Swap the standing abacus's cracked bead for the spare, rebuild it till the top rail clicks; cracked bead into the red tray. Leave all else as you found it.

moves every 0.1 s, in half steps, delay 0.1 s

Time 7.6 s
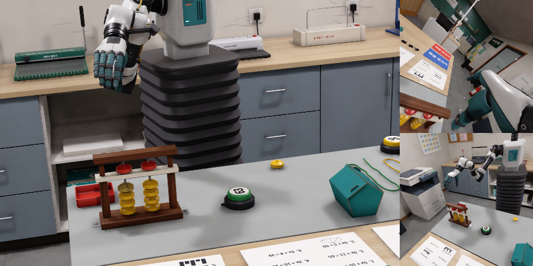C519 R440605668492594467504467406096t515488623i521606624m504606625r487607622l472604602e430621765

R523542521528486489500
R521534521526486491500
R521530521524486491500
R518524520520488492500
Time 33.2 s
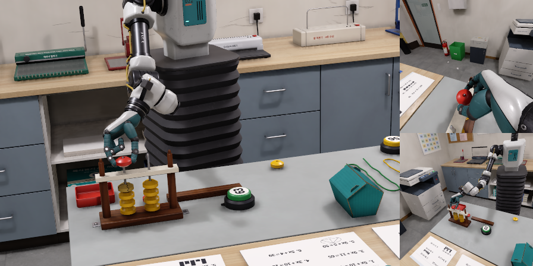C519 R441650659516580442404500473022t515521624i515572625m506543565r491541558l479540552e447630772

R502444502
R500462514500498500500m500501499r500501499l500501500
R501488534500492500500
R499518560500484502500
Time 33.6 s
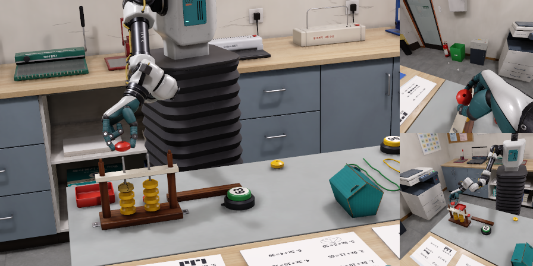C519 R441641660517580442404500472023t515521624i515571625m506545563r490542556l478542551e447628771

R500540578500476502500
R498554588502472500500
R500560590502472500500
R502560588502472500500
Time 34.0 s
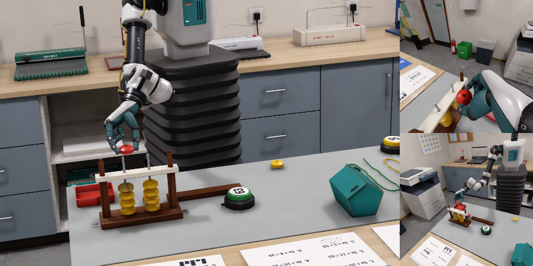C519 R441650675525580446410499457023t515521624i515571625m506545563r490542556l478542551e438639784

R502562588502472502500
R500560588500472502500
R500560588500472500500
R500560588502472500500
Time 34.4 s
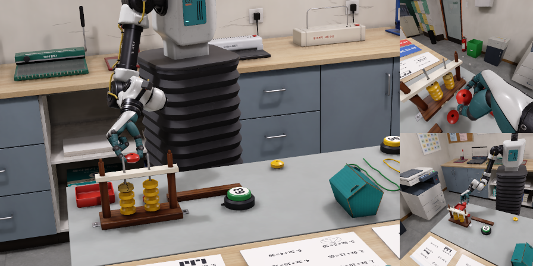C519 R442663693534581452420499440023t515521624i515571625m506545563r490542556l478542551e426646803

R500560586502472500500
R502564586502472500500
R502564580502472500500
R502566566502476502500
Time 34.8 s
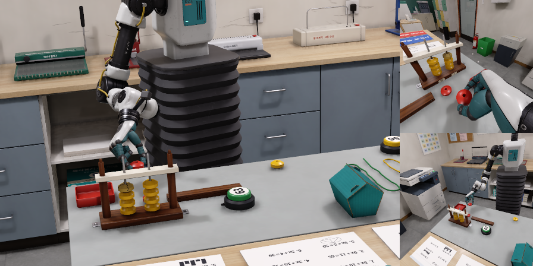C519 R443676711542582461433500426023t515521624i515571625m506545563r490542556l478542551e414646822

R501566542
R502558520500496500500
R502546506
R504526500t500509499i501492499
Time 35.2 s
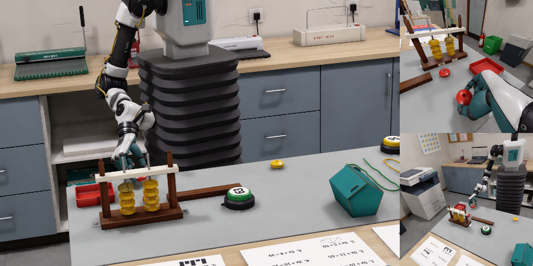C519 R443688719545582465439500421023t515521624i515571625m506545563r490542556l478542551e412646832

R502510500t501500500i500499500
Rt500498500i500502500
Rt500496500i500504500
Rt500494500i500507500m500499503r500499502l500499501
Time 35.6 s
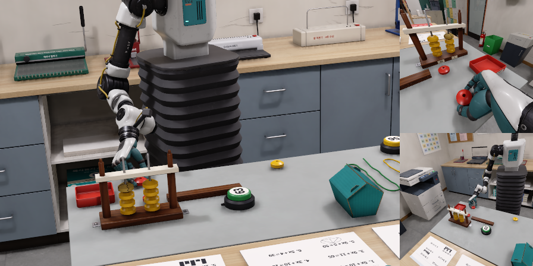C519 R443691719545582465439500421026t515518624i515574625m506545563r490542556l478542551e413646832

Rm500499507r500497503l501498505
Rt500498500m500498507r500499506l500499503
Rm500500506r500500504l501498503
Rm500500505r500499503l501498503
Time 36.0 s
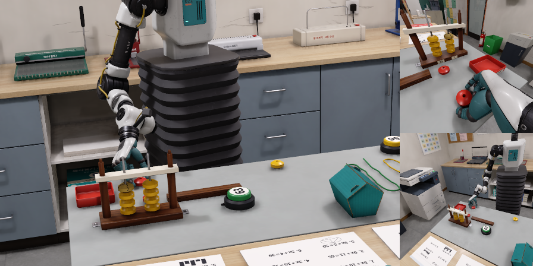C519 R443691719545582465439500421033t515514624i515580626m506543570r490540561l478540555e413646832

Rr500500502
R502498500r500500502l500500502
Rm500500501r500500502
Rr500500502l500500501
Rl500500501
Rl500500501
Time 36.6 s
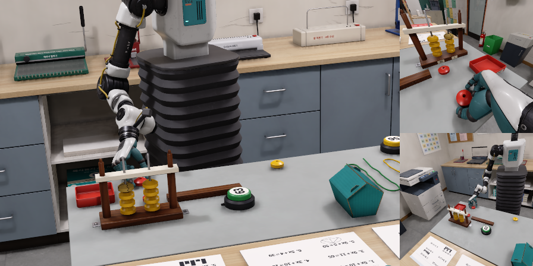C519 R443691719545582465439500421033t515514624i515580626m506543574r490540566l478539559e413646832

R502498498
hold
hold
R502498500
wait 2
R502476500
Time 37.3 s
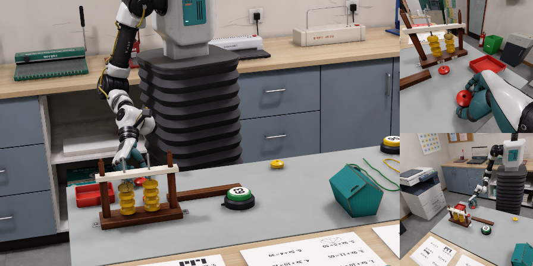C519 R443691718545582465439500421033t515514624i515580626m506543574r490540566l478539559e413646832

R502456500
R502446500
R502454500
R502470500
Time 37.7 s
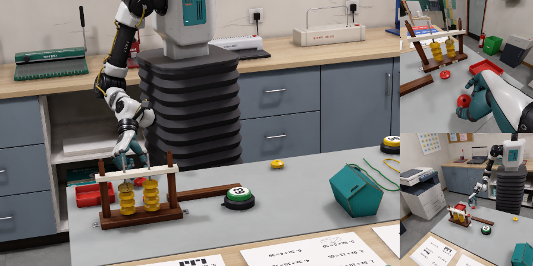C519 R443683718545582465439500421033t515514624i515580626m506543574r490540566l478539559e411645832

R502486500
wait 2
Rt500499500i500501500m500500501
Rt500494501i501508501m499501512r500499505l501500502
Rt500485501i503517501m498511532r499501525l501498514
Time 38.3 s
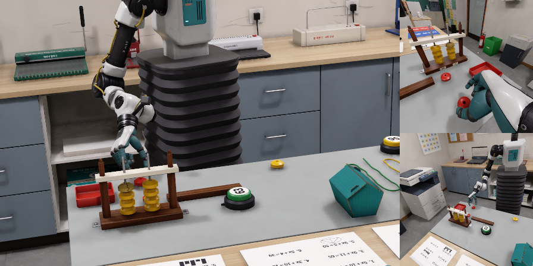C519 R443681718545582465439500421034t515513625i515581626m506543575r490540566l478539559e409645831

Rt500479499i505521499m498540546r496527550l499510538
Rt500481497i505516497m499559535r497559548l493542546
Rm500543516r499558527l492562527
Rt500495499m500524501l495549504
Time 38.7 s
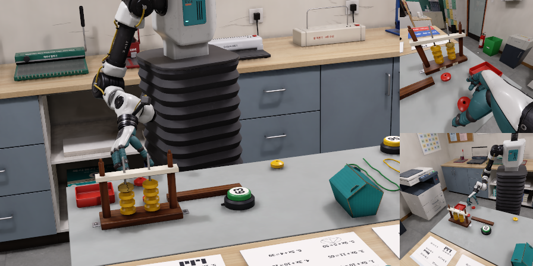C519 R443681718545582465439500421091t515491624i520603625m504591626r487580623l475564608e409645831

Rm500510499r500517498l499525493
Rl500510495
hold
R504490494500496502500t500512501i500491500m500487500r500489499l501491504
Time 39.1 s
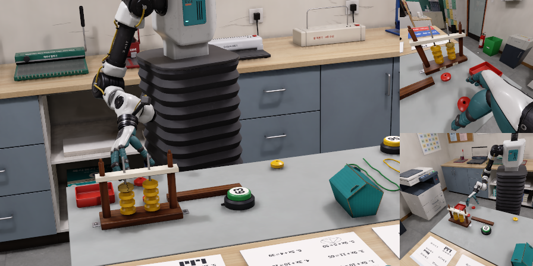C519 R443681718545582465439500421096t515488623i521601626m504606625r487606622l472603603e409645831

R506474480502490506500m500487500l501491504
R507454462502482512500t500514500i500491499m500488500r500489499l500492504
R509438446502476518500t500512500i500492499m500488500r500488500l500491503
R510428436505472522500t500514500i500489500m500488500r500487500l500486502
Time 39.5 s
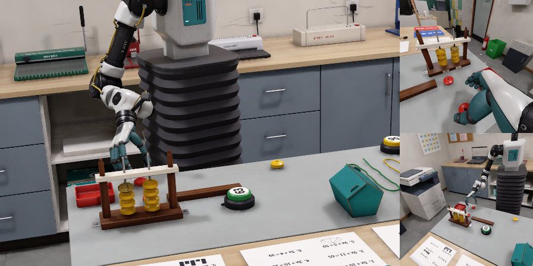C519 R443675713543585470446498416074t515503624i521591625m504592625r487593621l472594607e408644826

R512422432505468522500t500513500i500488500m500488500r500487500l500486501
R512422432505468522500t500503500i500499500m499500500r500494500l500496500
R512428432505468524500t500508500i500496500m500498500r500495500l500498500
R512434430505468524500t500503500i500496500m500495500
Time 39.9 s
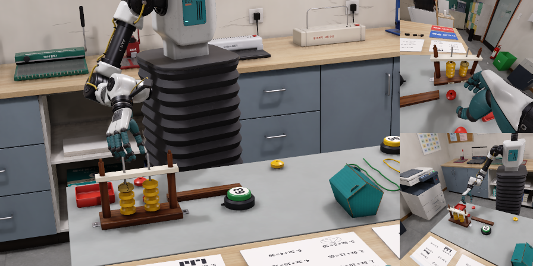C519 R445661700536592481466494406052t515514624i521581625m504582625r487579621l472581609e406640808

R514436424505468524500m500495500
R512442422505468522500t500501500i500499500m500499500l500499500
R514446420505468522500t501510499i500495500m500499500
R514452414503468522500t500501500i500499500
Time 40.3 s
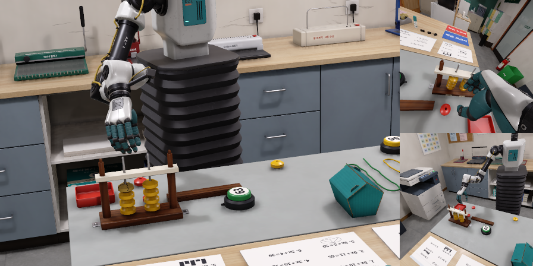C519 R446650685524597492489494401043t515519624i521577625m504578625r487577621l472579609e415636788

R516458410503468522500t500497500
R516466414503468524500
R514474422503470524500
R513498442502476518500
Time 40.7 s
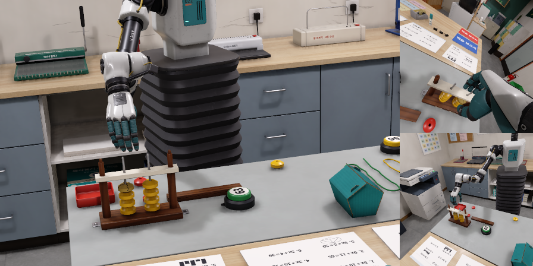C519 R448643667510600499512498401042t515519624i521576625m504576625r487577621l472578609e430625769

R507528462500488510500
R502556480
R500570494
R500566500498500500500
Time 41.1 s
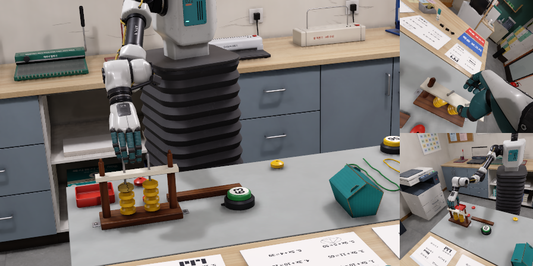C519 R449650659504600501520500402043t515518624i521576625m504576625r487577621l472578609e439616761

R502552504
R502530504
hold
hold
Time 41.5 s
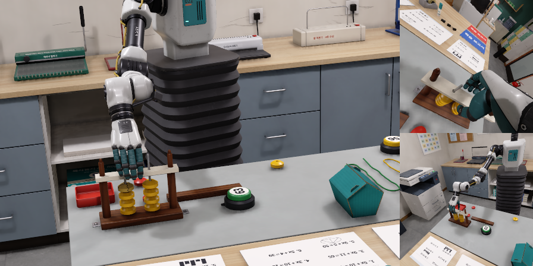C519 R449660660504600501520500402043t515518624i521576625m504576625r487577621l472578609e440619762

hold
R500496502t500504500i500495500m500495500r500495500l500496500
hold
Rt500504500i500495500m500495500r500495500l500495500
Rt500504500i500495500m500495500r500495500l500495500
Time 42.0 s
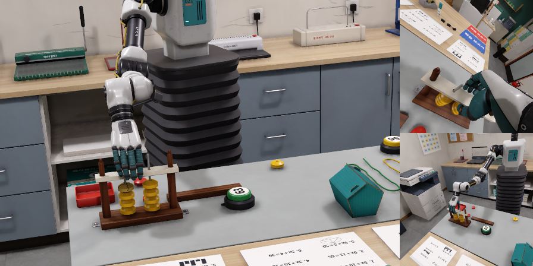C519 R449660659504600501520500402037t515521624i521572625m504572625r487573621l472575609e440619762

Ri500495500m500495500r500495500l500495500
Rt500498500i500494500m500495500r500495500l500495500
Ri500499500m500498500r500495500l500495500
Rt500509499i500497499r500495500l500495500
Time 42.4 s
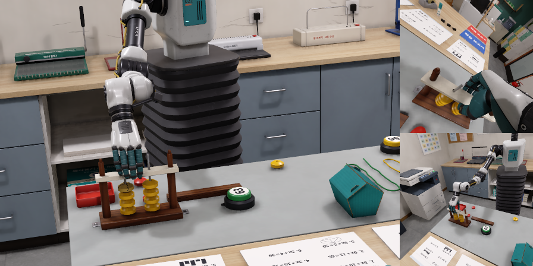C519 R449660659504600501520500402030t515522624i521567626m504567625r487567621l472569609e440619762

Rt501519496i500494498m500499499r500499500
Rt502524494i500490497m500496498r500496499
Rt502521495i500489497m500495498
Rt501521494i500488496m500493498l500498500
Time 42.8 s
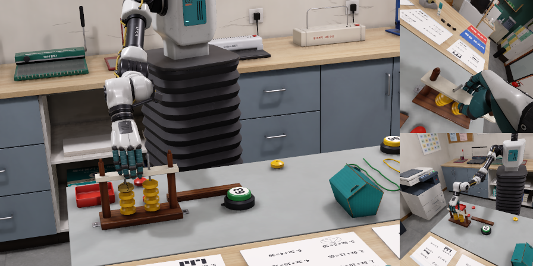C519 R449660659504600501520500402027t515524624i521566625m504566625r487566622l472564609e440619762

hold
Rr501495498
Ri499489497m501495498
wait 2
R500494506
hold
R500494506
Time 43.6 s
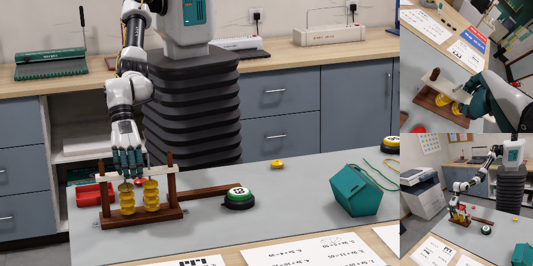C519 R449660659504600501520500402027t515524624i521565625m504566625r487566622l472562609e440619763

hold
hold
R500492504500496500500
R500488504500494500500
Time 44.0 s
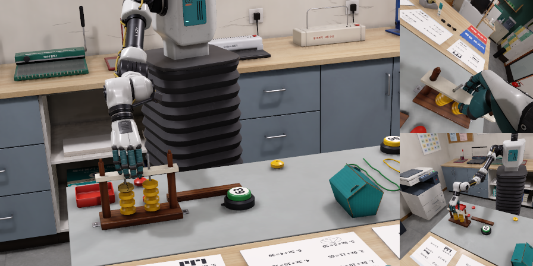C519 R449660660504600501520500402027t515524624i521565625m504566625r487566622l472562609e440619763

R500480502500494500500
R500472502
R500464504
R502462504
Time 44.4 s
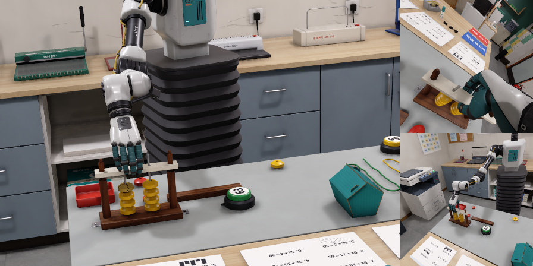C519 R449657660504600501524500403027t516524624i521566625m504566625r487565621l472562609e439618762

R502462504
R502466504
R500478504
hold
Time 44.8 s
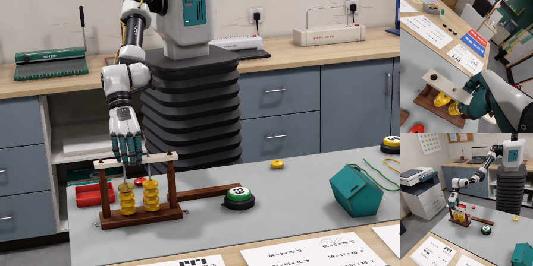C519 R449651660504600501524500403027t516524624i521566625m504566625r487565621l472562609e438617761

hold
hold
R502482502
R502466502
R502450502
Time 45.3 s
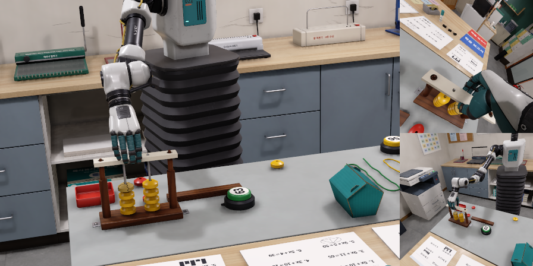C519 R449649659504600501524500403027t516524624i521566625m504566625r487565621l472562609e438617761

R502452508
R511470532
R521498557
R530530581
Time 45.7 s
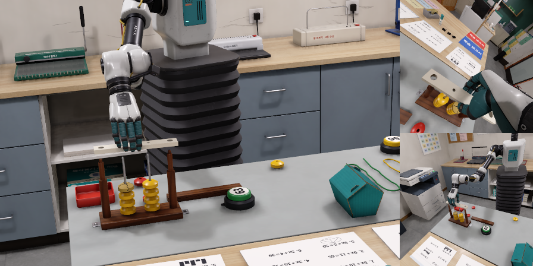C519 R450642663504600501523500403027t516524624i521566625m504566625r487565621l472562609e438616761

R534548589
R536562593
R536566589
R534570587
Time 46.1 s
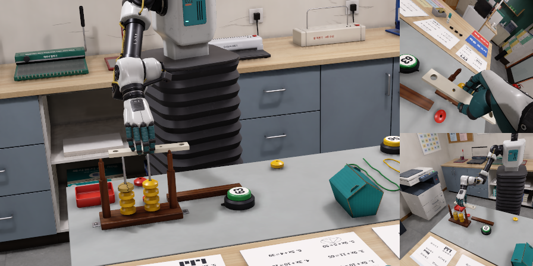C519 R457652680504600500523500403027t516524624i521566625m504566625r487565621l472562609e435631774

R534574583500500498500
R532578581
R530580577
R528584573
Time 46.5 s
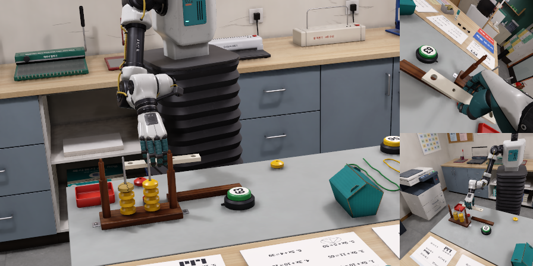C519 R464668696505600500523499403027t516524624i521566625m504566625r487565621l472562609e436642791

R526586567
R519580548t499521494i500487496r500497499
R511568526
R504552510
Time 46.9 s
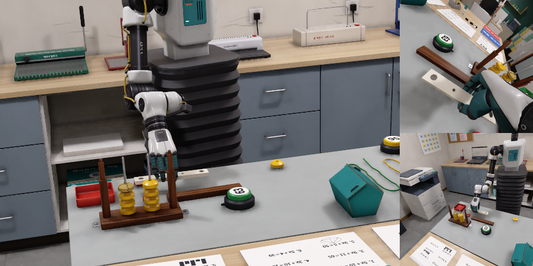C519 R468685707505600500523499403027t516524624i521565625m504566625r487565621l472562609e439649806

R502534504t499516496i500491497m500496499r501497499
R500516502t500505499i500497499m500499500r500499500
Rt500499500i500501500m500501500r500501500l500501500
Rt500497500i500503500m500503500r500503500l500504500
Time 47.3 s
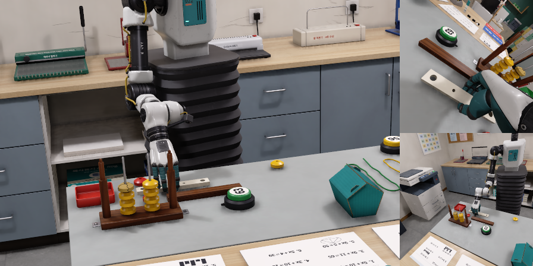C519 R469692708505600500523499403028t516523624i521566625m504566625r487566622l472562609e440649808

Rt500496500i500505500m500506500r500505500l500506500
Rt500492500i500511500m500511500r500510500l500513500
Rt499492500i500508500m500511500l500513500
Rt499494500m500509500
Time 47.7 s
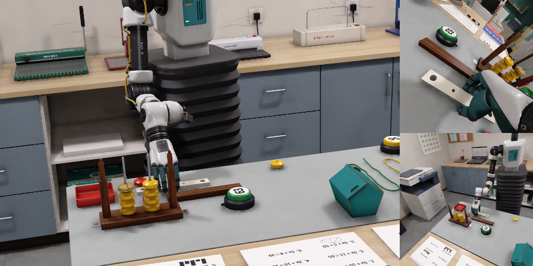C519 R468692708505600501523499403043t516517624i521575625m504574625r487574622l472573610e440649808

Rt499499500m500506500l501504500
Rt500503500m500503501
hold
Rt500508500i500497500
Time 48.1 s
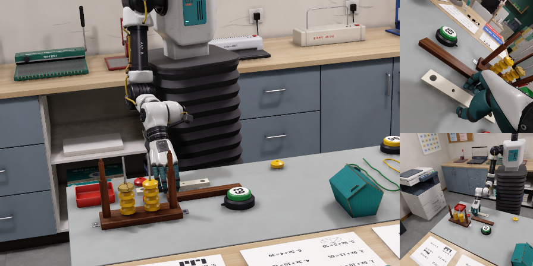C519 R468692708505600500523499403049t515515624i521577625m504581625r487577622l473579610e440649808

Rt501515498i499492499m500497500
Rt501522495i499489498m500494499
Rt500494500i500504500m500496500
Rt499488502
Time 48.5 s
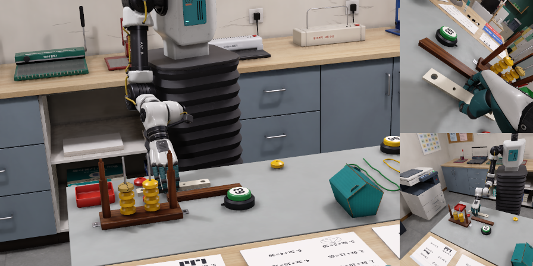C519 R468692708505600500523499403031t515528623i521571625m504577625r487577622l473580610e440649808

R502500500t499486502i500506501
Rt500495501i500502501
R502500500t500498500
Ri500499500
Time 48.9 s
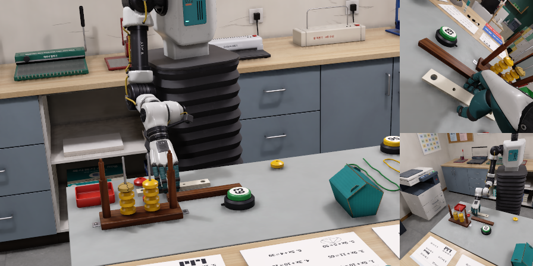C519 R468692707505600500523499403045t515517625i521578626m504576625r487577622l473580610e440649808

Rm499501501
hold
R502492502
R500478502m500502501
R500464500t500501500m500501500
R502458500
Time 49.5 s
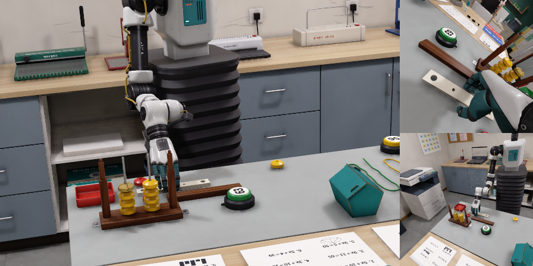C519 R468689708505600501523499403046t515516624i521577626m504577626r487577622l473579610e440649808

R502468502
R502482502
hold
hold
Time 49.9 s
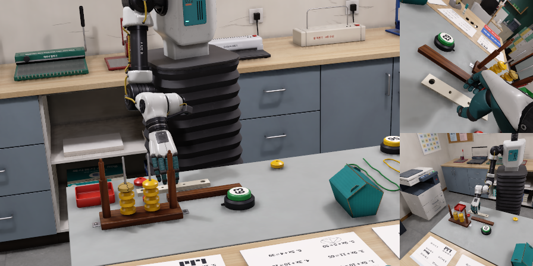C519 R469685707505600500523499403045t515517624i521577626m504577626r487577622l473580610e440649807

hold
Rt500499500i500501500m500499499
Rt500493501i499509501m501489495r500495498l500498500
Rt500483501i497519501m501475480r501478488l502484497
Rt500479500i495521499m502470460r502467468l506465482
Rt501480498i496518497m502482462r502472453l506463460
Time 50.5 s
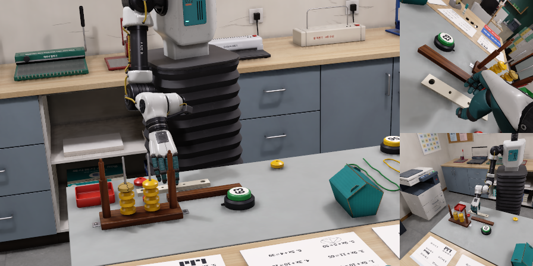C519 R469685707505600501523499403052t515509626i520588627m504563617r488568617l473574609e440649807

Rt500487497m501494474l502479459
Rl500495473
Rm500499494l500501491
Rt500499500r500500498l501501497
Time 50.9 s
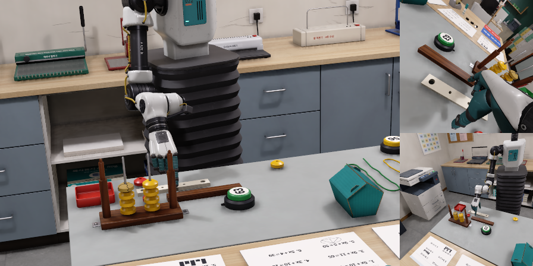C519 R469685707505600501523499403071t515489623i516605624m506544577r490540571l478538564e440649807

Rr500500498l501501498
Rt500504501i499496501r500501496l501501497
R498494498498504498500t500514502i499484502
R492490490496512494500t500514501i499484501l500500499
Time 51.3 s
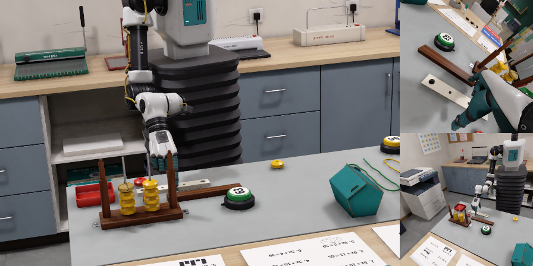C519 R469685707505600501523499403070t515489623i515604624m506544574r490540568l479539560e440649807

R484484482494522490500t500512500i500488500r500500499
R477480477494530488500t500510500i500490500
R475478475494536488500t500511500i500495500
R475476473492538486500t500506500i500496500
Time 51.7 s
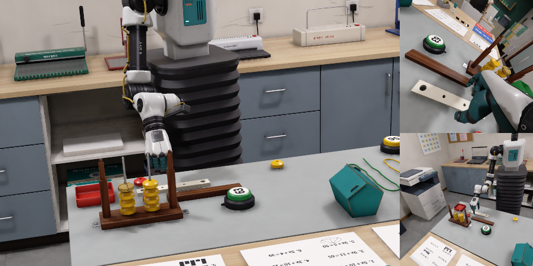C519 R466682704510599496510495401044t515505624i515585626m506544574r490540566l479539559e438649806

R475476473492538486500t500504500i500497500
R475476473492538486500t500500499i500498500
R473476471492538486500t501506500i501493500m500500499r500500499l500500499
R473476471492538486500t501500500i500499500m500500501r501500500l501500500
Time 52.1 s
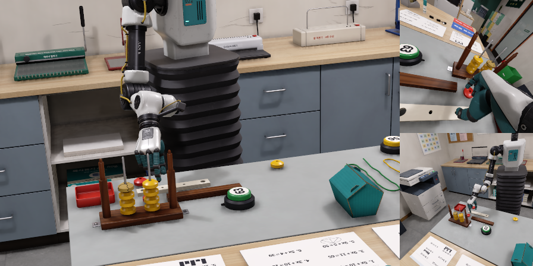C519 R461678698517598487483490402035t515512624i515581626m506544574r490540566l479539559e436648805

R475478473492538486500t500501500m500500501r501500500
R477478473492538486500r500500501l500500501
R477478473492538486500t499500500r499500500
R475476473492538486500
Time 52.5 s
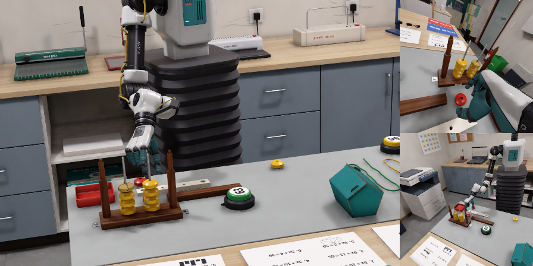C519 R455674692522595476457488410032t515514624i515579626m506544575r491540566l479539559e436647802

R475476473492538486500
R475476473492538486500
R475476473492538486500
R477478475492536488500
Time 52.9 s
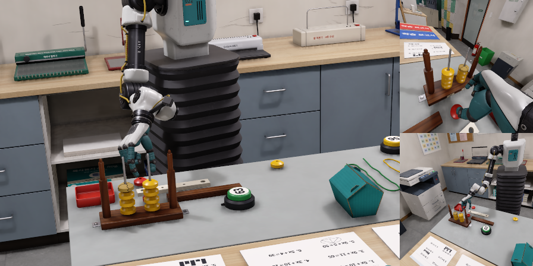C519 R450670685524591465434488426033t515514624i515579626m506544575r490540566l478539560e437646798

R477476473492536488500
R477476473492538486500
R477478473492538486500
R479480475492538486500
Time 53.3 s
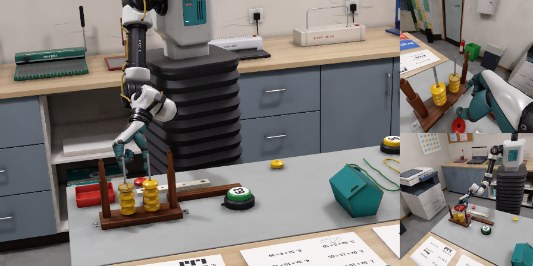C519 R445666679521586454417491446033t515514624i515579626m506544575r490540566l478539560e439644793

R481482474492538486500
R485486476492538486500
R489494468494530490500
R493502458496518494500
